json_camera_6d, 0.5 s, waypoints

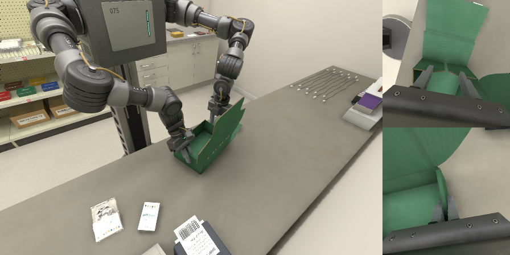R -7 133 723, 35 87 36, -63 50 -60, 9. L 132 -16 845, -2 77 63, 77 42 -49, 61. Camera 630, 4 -75 -66
{"right": {"position": [-0.007, 0.133, 0.723], "rotation": [0.696, 0.014, -0.718, -0.627, 0.500, -0.598], "gripper": 0.009}, "left": {"position": [0.132, -0.016, 0.845], "rotation": [0.642, -0.475, 0.602, 0.766, 0.417, -0.488], "gripper": 0.061}}

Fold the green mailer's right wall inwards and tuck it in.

{"right": {"position": [-0.007, 0.154, 0.740], "rotation": [0.699, 0.014, -0.715, -0.634, 0.475, -0.611], "gripper": 0.006}, "left": {"position": [0.133, -0.007, 0.855], "rotation": [0.646, -0.482, 0.592, 0.763, 0.420, -0.491], "gripper": 0.063}}
